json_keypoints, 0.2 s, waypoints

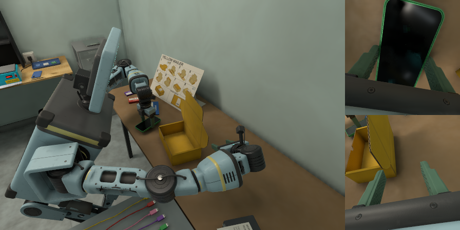R 684 -165 164, -14 86 -49, 99 17 0, 60. L 387 229 28, 1 0 -100, 61 -79 1, 76. Base. Camera 386 -755 783, 12 80 -59, 98 -17 -3
{"right": {"points": [701.4, -267.7, 222.9, 645.0, -171.3, 163.6, 723.5, -158.0, 164.0]}, "left": {"points": [385.4, 229.2, 148.3, 415.9, 190.7, 28.8, 357.5, 266.7, 27.8]}, "base": [0.0, 0.0, 0.000]}

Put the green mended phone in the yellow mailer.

{"right": {"points": [701.2, -268.6, 222.7, 645.0, -172.2, 163.4, 723.5, -159.3, 163.4]}, "left": {"points": [385.6, 228.6, 176.7, 413.4, 194.4, 57.1, 360.4, 262.1, 56.3]}, "base": [0.5, 0.0, 0.000]}
